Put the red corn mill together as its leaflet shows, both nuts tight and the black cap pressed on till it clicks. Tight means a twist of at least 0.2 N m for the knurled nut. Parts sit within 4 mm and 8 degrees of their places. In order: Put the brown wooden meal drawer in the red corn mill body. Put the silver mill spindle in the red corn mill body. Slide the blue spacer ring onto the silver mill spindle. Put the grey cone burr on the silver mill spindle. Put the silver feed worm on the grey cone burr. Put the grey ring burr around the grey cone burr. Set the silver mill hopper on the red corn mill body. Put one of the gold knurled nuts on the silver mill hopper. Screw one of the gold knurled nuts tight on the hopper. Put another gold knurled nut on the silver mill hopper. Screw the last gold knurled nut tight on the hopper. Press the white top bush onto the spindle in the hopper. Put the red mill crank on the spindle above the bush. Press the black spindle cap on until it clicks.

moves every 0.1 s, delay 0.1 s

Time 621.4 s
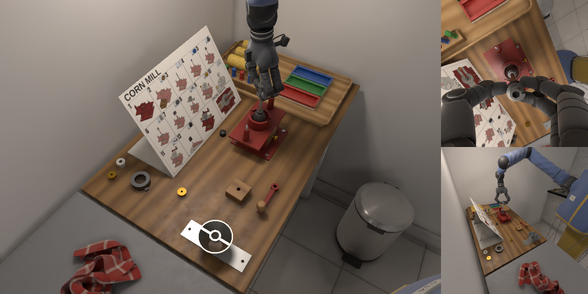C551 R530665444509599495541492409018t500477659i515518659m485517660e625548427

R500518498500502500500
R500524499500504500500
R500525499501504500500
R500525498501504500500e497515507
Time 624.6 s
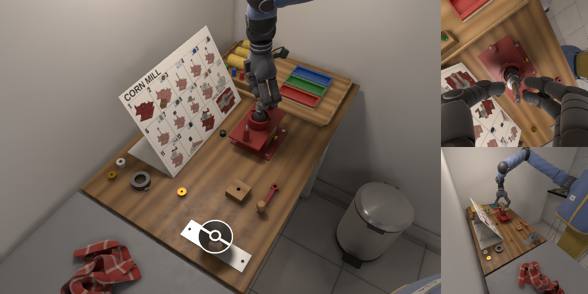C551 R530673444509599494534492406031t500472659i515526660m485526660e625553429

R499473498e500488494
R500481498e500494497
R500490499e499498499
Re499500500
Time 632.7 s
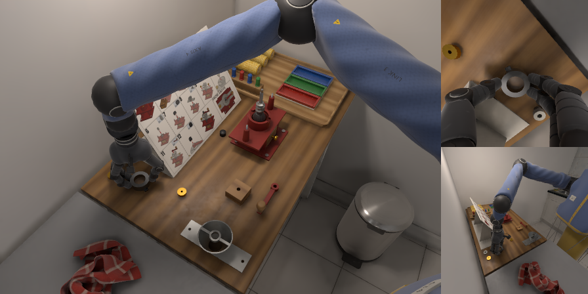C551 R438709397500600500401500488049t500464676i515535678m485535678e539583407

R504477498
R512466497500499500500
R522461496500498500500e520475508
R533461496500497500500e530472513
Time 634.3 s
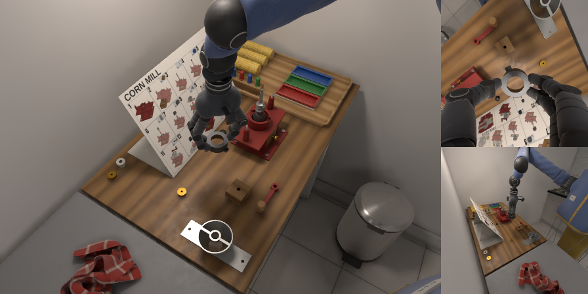C551 R502666403499600501406499467049t500464676i515535678m485535678e607545424

R543480529500495499500e549493502
R540481534500495499500e545496501
R535481537499495499500e540498500
R530483542500495499500e533499500
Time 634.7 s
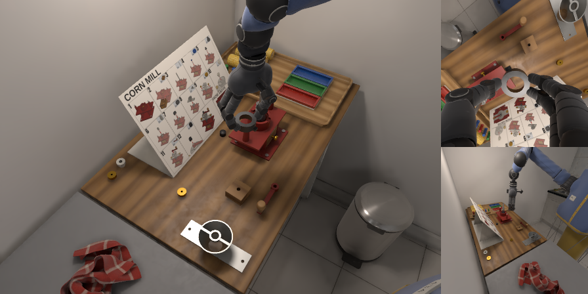C551 R518659414499600500408499461049t500464676i515535678m485535678e623543424

R525485546501496499500e526500500
R517489546e515501500
R511493544500499499500e507503501
R505500535e500505503
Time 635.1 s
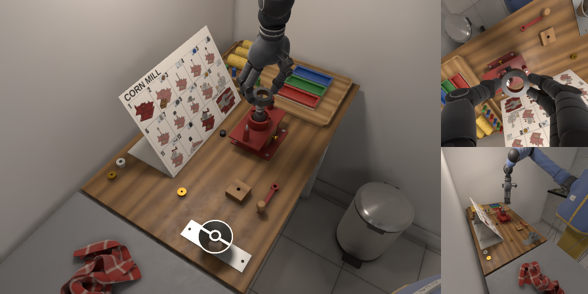C551 R529654433499600500410499456049t500464676i515535678m485535678e636543424

R501508522e496508505
R499519510e495512507
R499526502e496515508
R500526498e497516508
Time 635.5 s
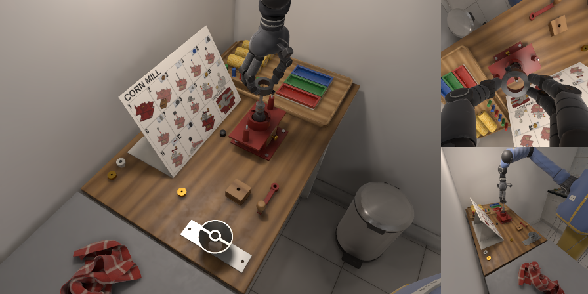C551 R531658445500600499410499456049t500464676i515535678m485535678e635545425

R500519498e498513506
R500510498
hold
hold
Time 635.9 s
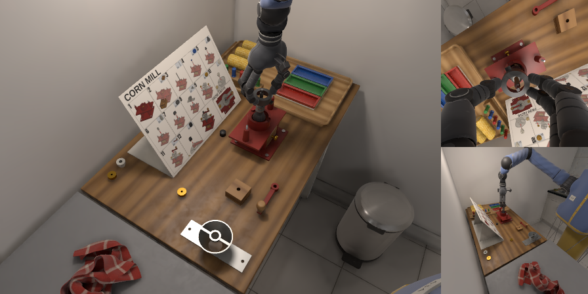C551 R531667445500600499410500456049t500464676i515535678m485535678e634550427

hold
R499507499501499500500
R499518499
R499526499
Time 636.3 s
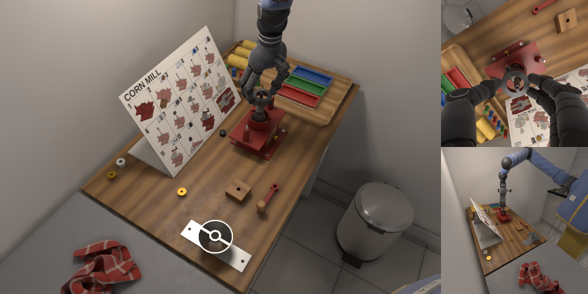C551 R531668445500600500411500455049t500464676i515535678m485535678e634551428

R500527498e496516508
R500523498e496513506
R500517498e497511505
R499511498e499509504
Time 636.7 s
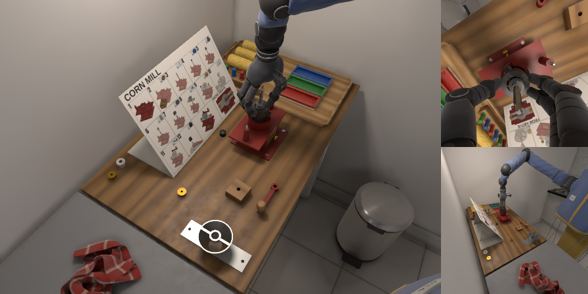C551 R531680445500600500411500455049t500464676i515535678m485535678e632556431

R500506498e499507503
R500503498e500505502
R500499499
R500499499
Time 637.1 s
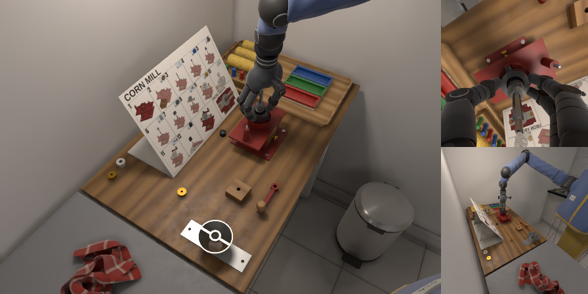C551 R531684445500600500411500455049t500463676i515535678m485535678e631558432

hold
hold
hold
hold
R499499499500499500500
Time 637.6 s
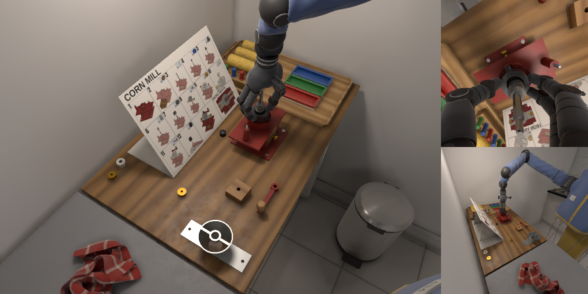C551 R531684445500600500411500455049t500463676i515535678m485535678e632558432

R499499499500498500500
R499499499500498500500
R499499498500498500500
hold
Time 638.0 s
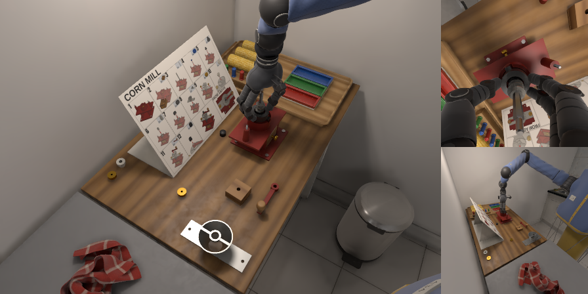C551 R531684445499600500412499453049t500463677i515535678m485535677e632559432

R500499497500501499500
R500499497500502499500
R500499498500503500500
R501499498500503500500
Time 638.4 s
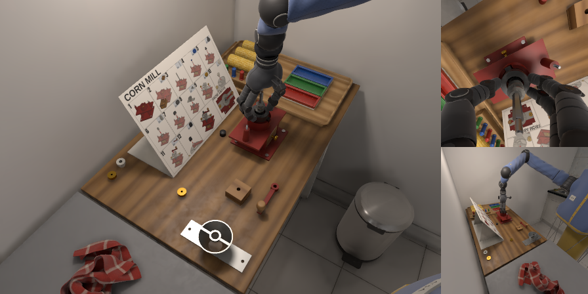C551 R531684445500600500411500454049t500463677i515535678m485535677e632559432

R501499499500503500500
hold
R500498500501502499500
R500497499501501499500
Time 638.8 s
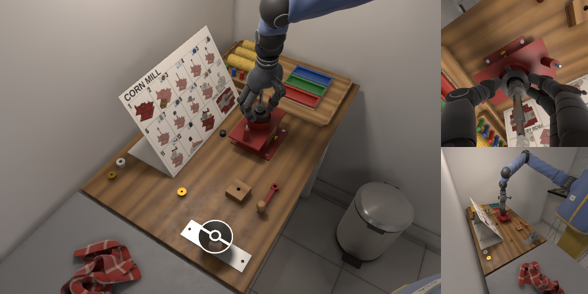C551 R531685445500600500410500457049t500463677i515535678m485535678e632559432

R499497499500499500500
R499497499500498500500
R499498499500497500500
hold
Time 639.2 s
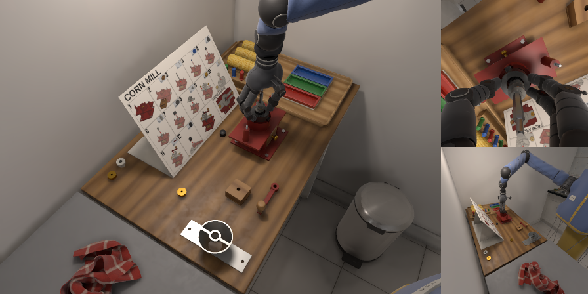C551 R531684445500600500410500456049t500463677i515535678m485535678e631559432

R500497498
hold
hold
hold
R500500499
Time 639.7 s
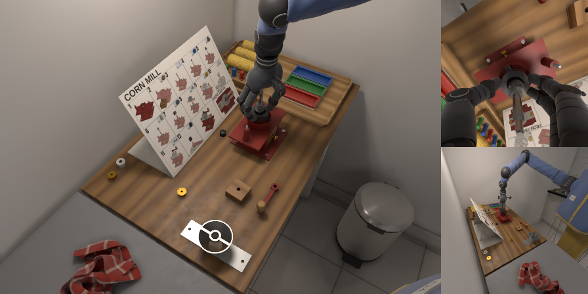C551 R531684445500600500411500455049t500463677i515535678m485535678e632559432

R500502499
R500502498
hold
hold
R500499499t500509498i500493499m500494499
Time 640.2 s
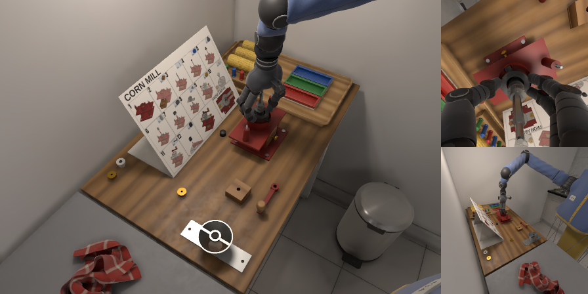C551 R531685445500600500411500455049t500463677i515535678m485535678e631560432

Rt500503500i500498500m500498500
Rt500499500i500501500m500501500
Rt500498500i500502500m500502500
Rt500497500i500504500m500504500
Ri500504500m500504500
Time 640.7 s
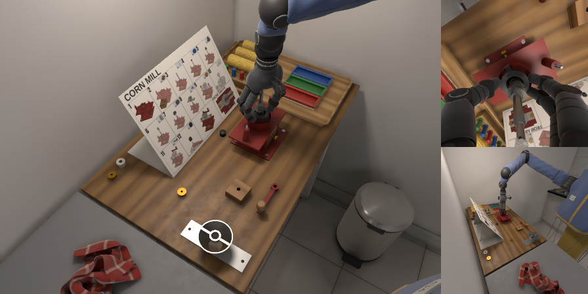C551 R531685445500600500411500455053t500461677i515536678m485536678e632560432

Rt500498500i500504500m500504500
Rm500502500
hold
hold
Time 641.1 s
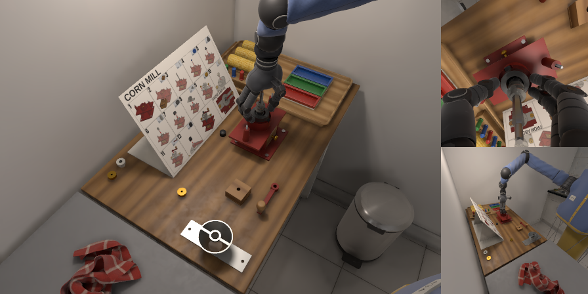C551 R531686445500600500411500455059t500459677i515540678m485540678e631560432

R500497498
hold
R499495499
R499487499
R500476499e503489495
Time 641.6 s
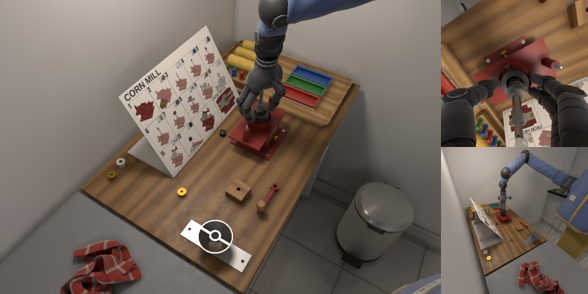C551 R531685445500600500411500455059t500458677i515540678m485540678e631559432

R500464498e505482492
R500454498e505479490
R500450498e505478490
R499454498t500496499i500504500m500504500e503480490
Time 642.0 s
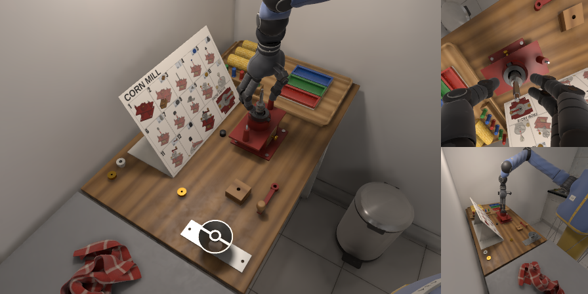C551 R531671445500600500411500455059t500458677i515540678m485540678e634552428

R497465495t500487499i500512500m500513500e500485492
R495478489t500480500i500520501m500520501e497491495
R492490476500499499500i500517500m500517500e493495498
R488498463500497499500m500510500e489497499
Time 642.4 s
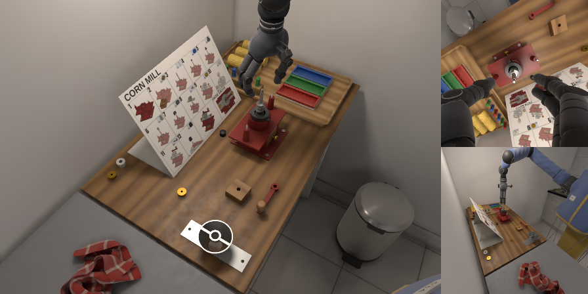C551 R530656443499600500411500455082t500447677i515551678m485551678e635544425

R484504454500494500500e485499500
R482507449500493500500e482500500
R482510447500491500500t500499500e478501501
R481511447499490500500e476502501
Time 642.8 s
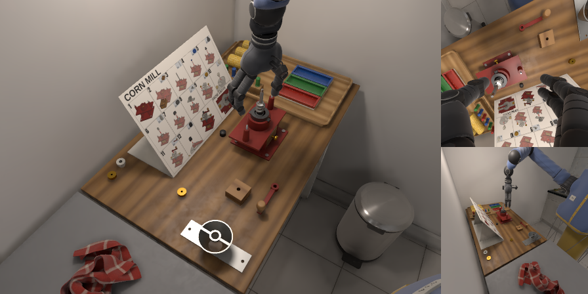C551 R524657425500600501414501449101t500438677i515561678m485561678e628542424

R482512448499490500500e474502500
R482513449499491500500e472503499
R482513449499491500500e470503499
R482513448499490501500e468504498
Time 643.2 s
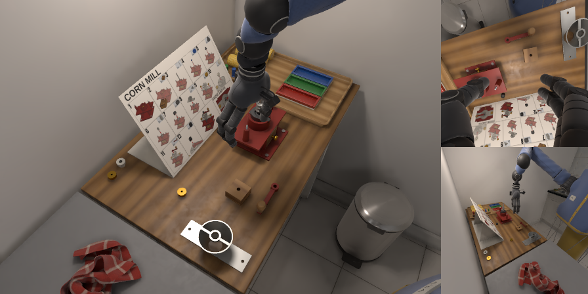C551 R516663403500600501422501437101t500437677i515561678m485561678e616542423

R482514448499490501500e466505497
R483514449499490500500e464506496
R482515449499490500500e461507494
R482516450500490501500e460507493
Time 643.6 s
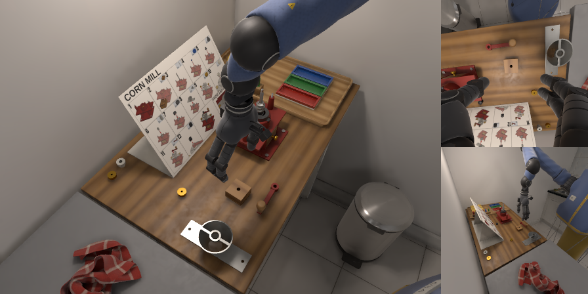C551 R508669381500600501433501426101t500437677i515561678m485561678e600542420

R483517450499491501500e459508491
R483517450499492500500
R484518454499494500500
R486518459
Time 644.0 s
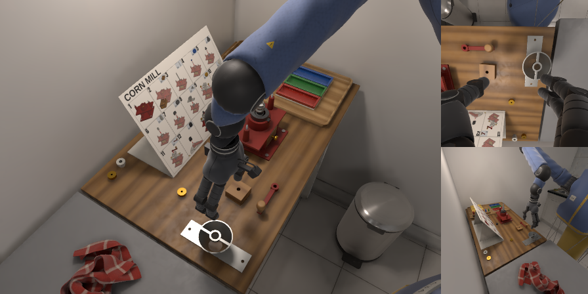C551 R500677360500600501443501418101t500437677i515561678m485561678e580544415

R491516471500498501500
R495512481
R497506491
hold
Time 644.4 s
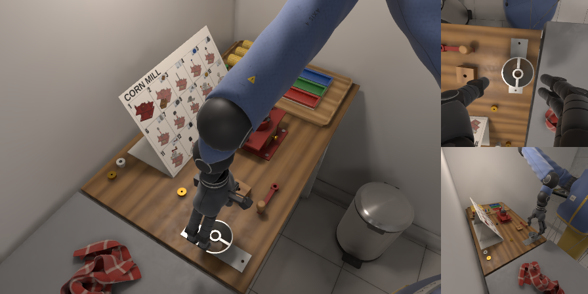C551 R495684348500600501446501416101t500437677i515561678m485561678e567549412

hold
hold
R500507497499501500500e498505501
R500515497499501499500e494511503
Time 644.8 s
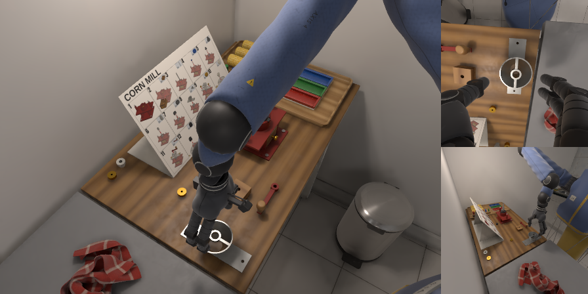C551 R495685347500600500446500416101t500437677i515561678m485561678e566550412

R500522497e491518504
R500526498e490521505
R501525498e492519505
R500520498
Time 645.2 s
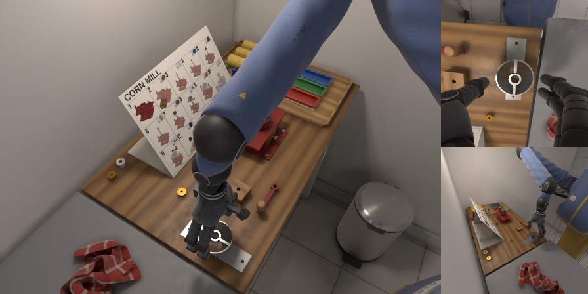C551 R495695346501600499445500416101t500437677i515561678m485561678e561558413

R500514498
R500509498
R500504499
R500501499
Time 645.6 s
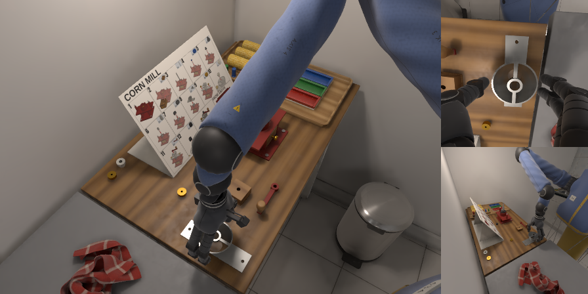C551 R495701346501600499445500416101t500437677i515561678m485561678e560561414

hold
Rt500505500i500495500m500496500
Rm500495500
Ri500494500
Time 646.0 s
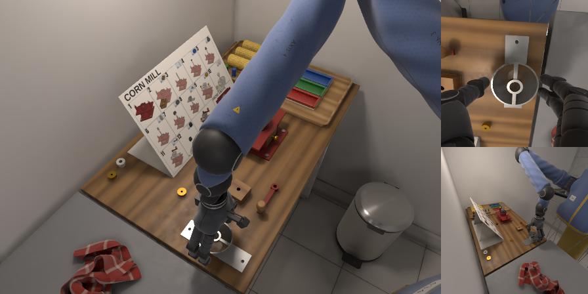C551 R495702346500600499445500416097t500440677i515559678m485559678e559561414

Rt500502500i500494500m500495500
Ri500495500m500495500
Rt500502500i500495500m500495500
Rt500503500i500495500m500495500
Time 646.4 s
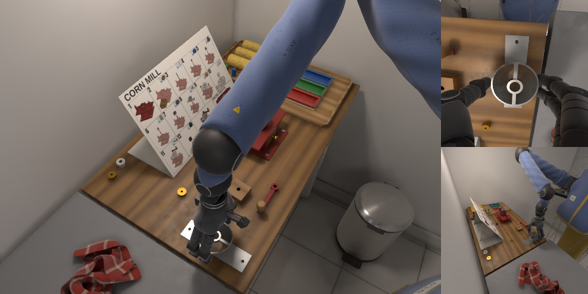C551 R495702346500600499445500416087t500443677i515552678m485553678e559561414

Rt500504500i500495500m500495500
Rt500504500i500495500m500495500
Rt500499500i500500501m500495500
Rt500502500i500498500m500499500
Rt500507500i500495500m500496500
Rt500513499i500491499m500493499
Rt500513499i500491499m500491499
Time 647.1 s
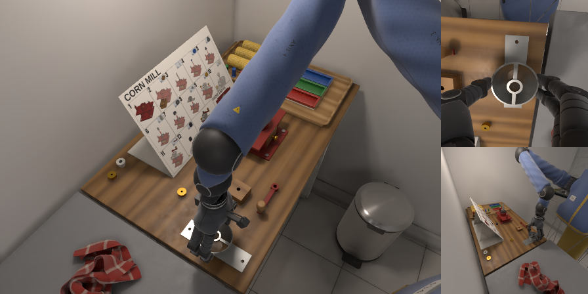C551 R495702346500600499445500416079t500447677i515549678m485548678e559561414

Rt500513499i500489499m500489499
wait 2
R500489500
R502479504501499501500
R506471514501497501500e524479504
R510468525500493500500e534477507
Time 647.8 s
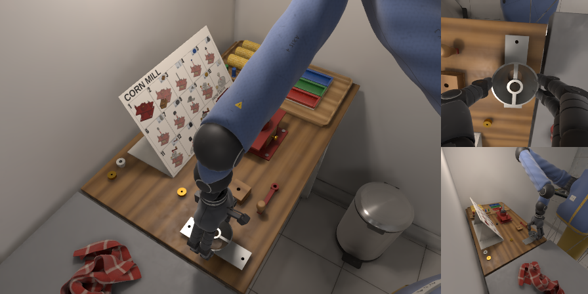C551 R495698347500600500446500416078t500447677i515548678m485548678e562559414

R512465535500488499500e543476510
R513465539500483499500e546477509
R514465540500479500500e547477507
R514465540500476500500e546478505
